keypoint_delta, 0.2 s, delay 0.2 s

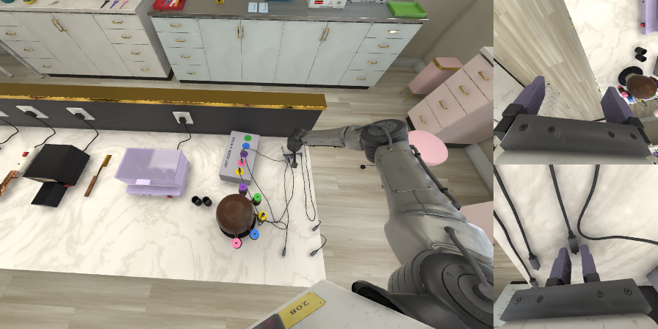R 232 794 445, -1 100 5, -99 0 -13, 20. L -484 341 -142, 0 100 0, 63 0 78, 94. Base. Head -26 64. Camera 821, 0 90 44, 100 0 0

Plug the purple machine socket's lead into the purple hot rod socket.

R503514485499499501499499501 L500500500 B500500500
